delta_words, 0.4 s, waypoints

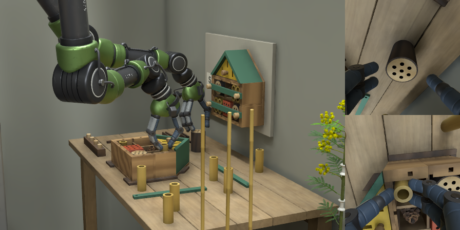R -28 456 1645, -4 100 -2, -92 -4 -39, 17, tips 0 -18 145, 12 16 146, -12 15 147. L 86 464 1915, 15 97 -18, 71 2 71, 67, tips 0 43 146, 12 -41 147, -12 -41 147. Base. Camera 555, 0 22 98, 100 1 0

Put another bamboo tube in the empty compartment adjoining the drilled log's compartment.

R down 2 tipaway 0 close 14t500505499i500496499m500495498 L left 1 down 11 close 4t500496500i500504500m500504500 B500500500
